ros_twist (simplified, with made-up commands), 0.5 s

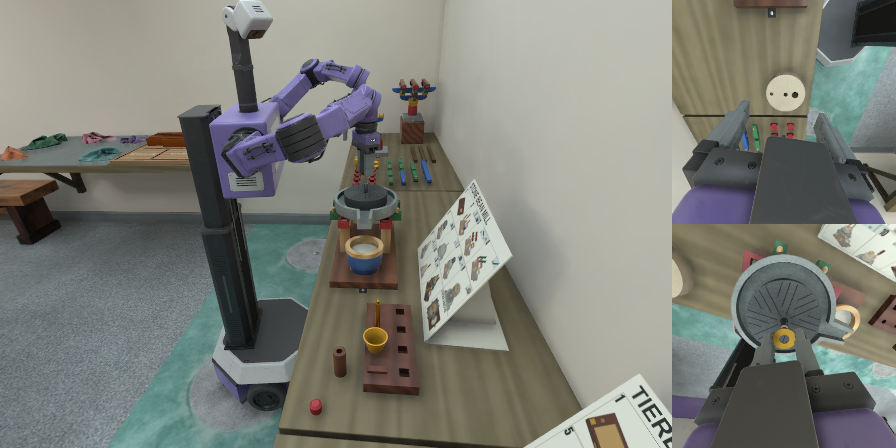R 434 -165 1050, 0 0 -100, 37 -93 0, 31. L 436 116 1082, 0 0 -100, -95 32 0, 94. Base. Camera 325 -1219 1434, 1 88 -47, 100 -3 -4

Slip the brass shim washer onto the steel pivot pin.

right_twist: {linear: {x: 0.000, y: 0.001, z: -0.055}, angular: {x: 0.00, y: 0.00, z: 0.00}}
right_gripper: {position: 0.027}
left_twist: {linear: {x: 0.000, y: 0.000, z: 0.000}, angular: {x: 0.00, y: 0.00, z: 0.00}}
left_gripper: {position: 0.094}
cmd_vel: {linear: {x: 0.000, y: 0.000}, angular: {z: 0.000}}
